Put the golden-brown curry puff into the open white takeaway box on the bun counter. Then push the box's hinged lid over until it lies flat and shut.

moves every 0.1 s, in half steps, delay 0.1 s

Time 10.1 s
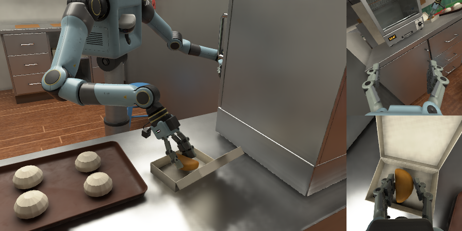C526 R514630426552578464443501418047e409585472 L590619640513515402410543495104e508587682

R497514500496508495512
hold
hold
hold
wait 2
R500490500497496505500
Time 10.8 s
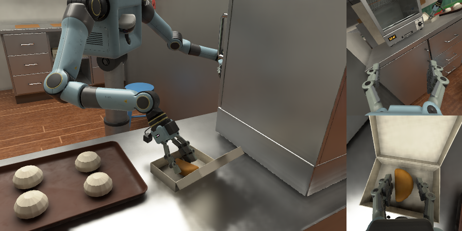C526 R514633426552575460439501421060e409588475 L590619640513515402410543495104e508586682

R502478499495490509500
R506466495492482512500
R508462491488476517500
R513462484488474520500
R518466481488472520500
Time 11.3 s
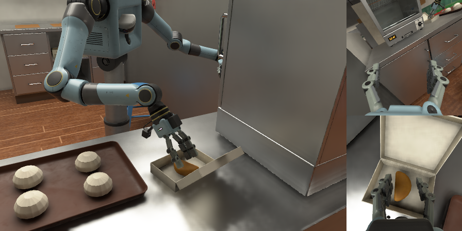C526 R515627425550578461450490414060e411586472 L590619639513515402410543495104e508586682

R519468479486472521500
R520470477485474520496
R521468475486474518500
R520468477486472518496
R519468475486472518500
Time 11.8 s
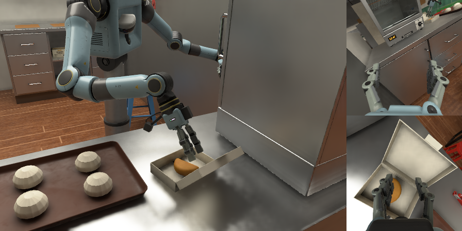C526 R521618419545582464477471407056e423584471 L590619639513515402410543495104e508587682

R519468475486472518497
R519468475486472518500
R519470475485472520500
R517470476485472520500
R515470478486472518500
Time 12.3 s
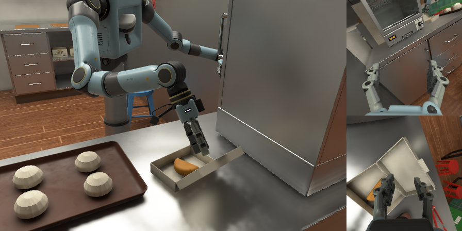C526 R526610412540585465510459409050e436580470 L590619639513515402410543495104e508587682

R515474478486474518500
R517478479488474520497
R515482480488472520500
R514488482486472518500
R511498481488476517500
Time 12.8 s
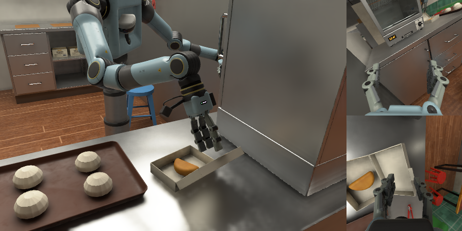C526 R531604407533588465541453422047e449574471 L590619639513515402410543495104e508587682

R512508480491480515492
R517522476493488508500
R519530475497498502479
R513528484
R503518495
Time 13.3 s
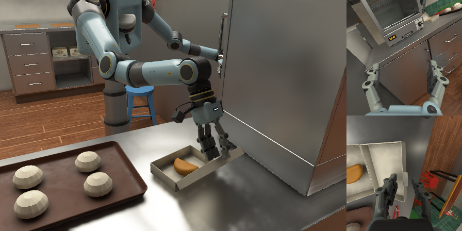C526 R536608401529589464558454433033e459568472 L590619639513515402410543495104e508587682

R495502504
R489486511
R477474526
R470466536
R465466546
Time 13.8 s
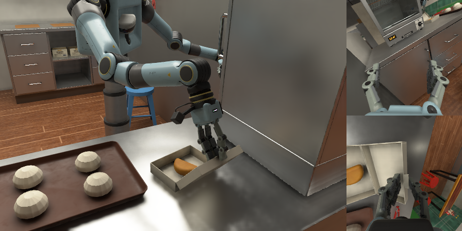C526 R534607403529588464557453432020e456571472 L590619640513515402410543495104e508586682

R461472551
R460480552500498500500
R457486552499498498500
R457496555498500497500
R457504555498500497500
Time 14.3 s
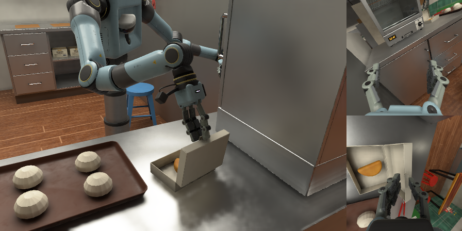C526 R523600416531587462556451433020e439578470 L590619640513515402410543495104e508586682

R458512553496498495500
R460520552495498494500
R461528551496500495500
R463534547496500495500
R466540544495500494500
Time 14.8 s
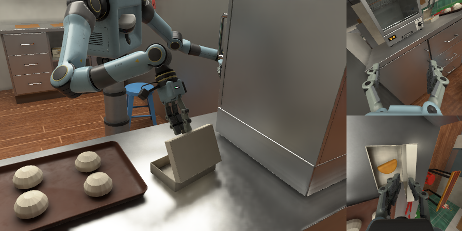C526 R512604430535583457554445436020e417580467 L590619640513515402410543495104e508586682

R468546540495500494500
R473552534495498494500
R477554529493498495500
R482554522495500497500
R485550517496500495500
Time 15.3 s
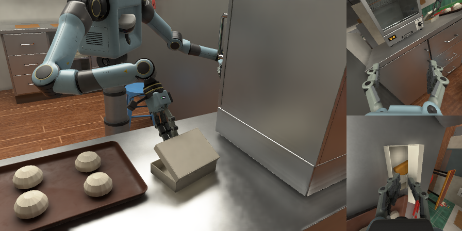C526 R503617439540578452551438440020e402581470 L590619640513515402410543495104e508586682

R490544510
R493538508498500497500
R497528505496500498500
R497522502
R498518501499500498500
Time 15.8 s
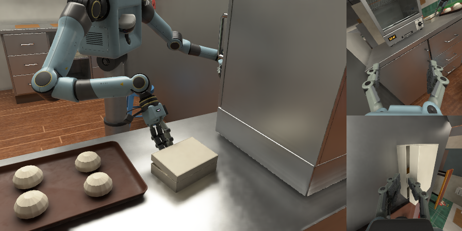C526 R501628442542575449549434442020e398588477 L590619639513515402410543495104e508587682

R498516501
R498510501499500498500
R500508500
hold
hold
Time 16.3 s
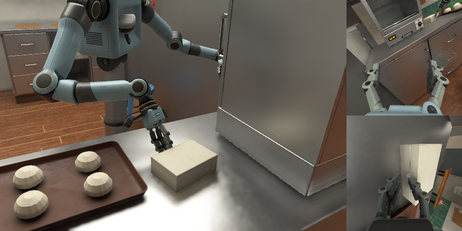C526 R501631442543574448548433444021e397590480 L590619640513515402410543495104e508586682

R495492509501500502503
R490474523501500502540
R491446543501500502540
R492426560501500502540
R496418569500500500540
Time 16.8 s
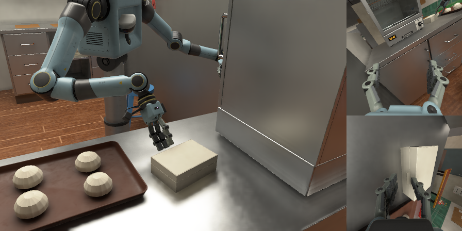C526 R499625447543574448548433443043e396588478 L590619639513515402410543495104e508586682

R502424570500500500540
R505440555500500500534
R506460536
R502480519
hold
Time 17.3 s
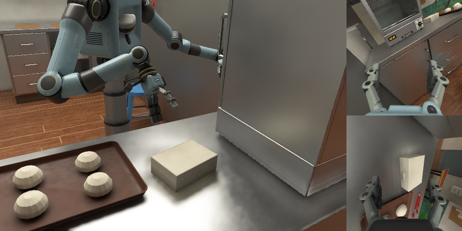C526 R499608463543574448548433443104e401593481 L590619640513515402410543495104e508586682

hold
hold
hold
hold
hold
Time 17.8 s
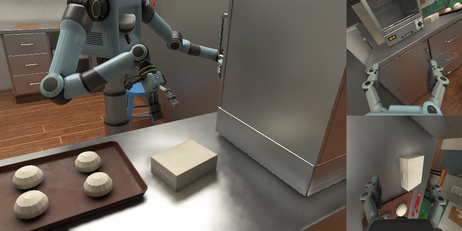C526 R499607464543574448548433443104e402593482 L590619639513515402410543495104e508586682

hold
hold
hold
hold
hold
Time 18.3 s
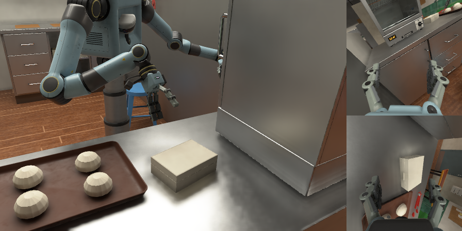C526 R499607464543574448548433443104e402593482 L590619640513515402410543495104e508586682

done
